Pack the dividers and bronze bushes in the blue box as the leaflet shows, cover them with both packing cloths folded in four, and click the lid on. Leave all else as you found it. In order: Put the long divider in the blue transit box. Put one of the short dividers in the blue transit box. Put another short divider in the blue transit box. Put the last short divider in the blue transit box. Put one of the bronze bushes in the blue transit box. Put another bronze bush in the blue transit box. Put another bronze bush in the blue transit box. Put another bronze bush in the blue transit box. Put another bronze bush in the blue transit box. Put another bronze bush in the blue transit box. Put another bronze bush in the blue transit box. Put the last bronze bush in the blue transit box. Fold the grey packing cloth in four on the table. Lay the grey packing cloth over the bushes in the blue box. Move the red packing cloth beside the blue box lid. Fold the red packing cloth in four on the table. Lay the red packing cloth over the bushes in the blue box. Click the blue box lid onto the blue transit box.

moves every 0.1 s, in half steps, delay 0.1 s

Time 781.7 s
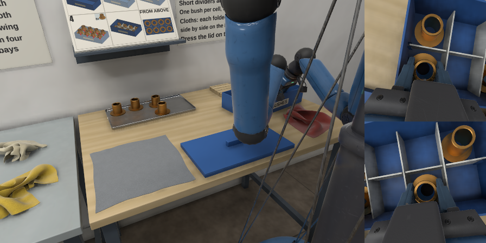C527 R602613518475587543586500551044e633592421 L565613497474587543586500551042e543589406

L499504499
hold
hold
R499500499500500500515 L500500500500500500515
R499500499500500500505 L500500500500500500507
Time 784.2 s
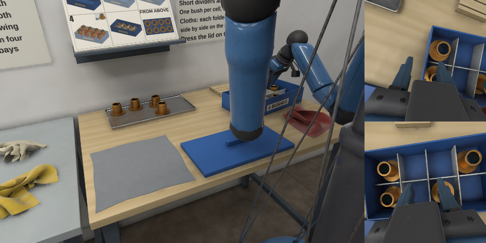C527 R585595516472587541582500557052e628591433 L546595496474587542585499553050e540589409

R421500490500490500500 L411500499
R423500491500490500500 L411500499500496500500
R421500490499490501500 L411500499499496501500
R421500490499490501503 L411500499
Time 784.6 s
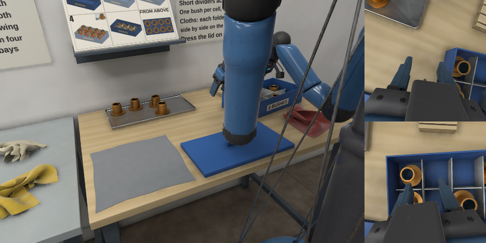C527 R567595514469587539577500563052e622590437 L526595496473587542583500555052e534590406

R423500488500490500500 L412500498501496501500
R423500488501490501500 L411500496500496500503
R423498488501490501500 L411500496500496500500
R423498488500490500500 L411500499501496501504
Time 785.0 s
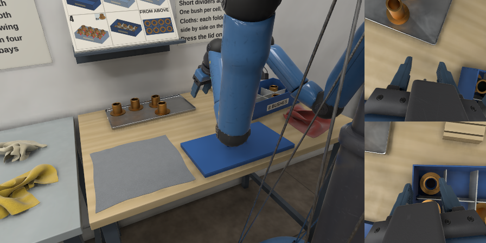C527 R549596511466587537572499569055e615588441 L506595496472587541582499557052e529590406

R421500490499490501500 L411500499501496501500
R421500490499490501503 L411498499500496500500
R423500488500490500500 L411498499
R423498488501490501500 L412500498499496501500
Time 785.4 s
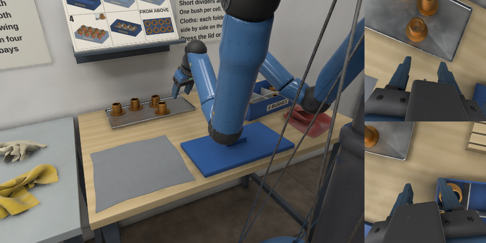C527 R532596509464587533567500574056e606585444 L486596496471587541581499559056e524589408

R421498490501490501500 L412500498
R423500488500490500500 L411498499501496501503
R423500488499490501500 L411498499
R423500488499490501500 L412500498500496500504
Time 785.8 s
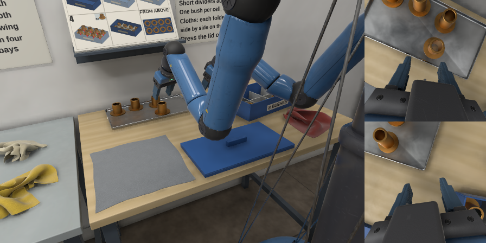C527 R514596507461587530561500579058e596580447 L466596495470587540579500561059e516587412

R424500490500490500500 L411500496
R421498490501490501503 L411500499501496501500
R420498488501490501500 L408500499
R420502488500490500504 L408500499499496501500
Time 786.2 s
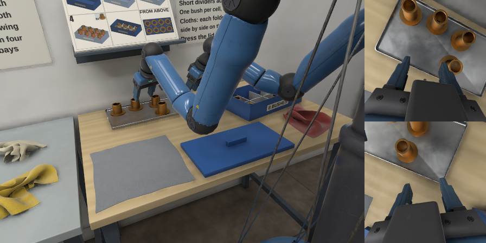C527 R498596505459587528556500583058e588575449 L448596495469587539578499563060e510584415

R422508494500490500500 L413506505
R428514503500490500500 L426514513500498500500
R444522509 L446522518
R461524513 L466524522
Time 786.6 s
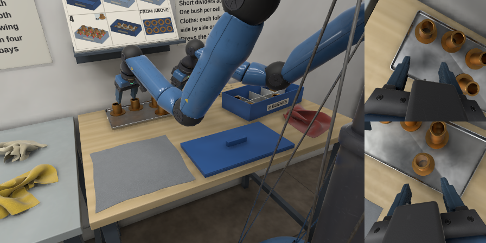C527 R480599505458587525550499587062e575563453 L429599497468587538577500564060e498578421

R475522514 L480522523
R484518512 L488518519
R491510508 L495510510
hold
